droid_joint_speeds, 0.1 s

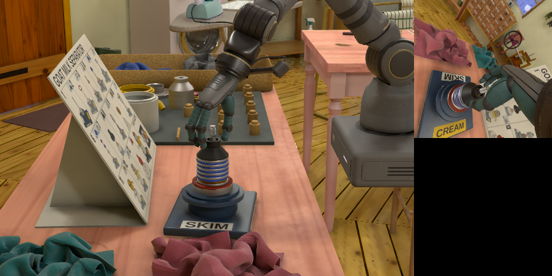R joints -8 38 51 84 -51 40 30, 467 386 969, 3 -4 -100, 73 68 -1, 43, tips 12 11 105, 18 67 105, 3 67 105. Torso joints 510. Base. Camera 466 1541 1343, 1 -95 -31, -100 -1 0

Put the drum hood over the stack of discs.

[0.37, -0.33, 0.20, 0.03, 0.34, 0.23, -0.22, 0.34, 0.000, 0.000, 0.000, 0.000, 0.000, 0.000, 0.000, 0.000, 0.000, 0.000, 0.000, 0.000, 0.00]
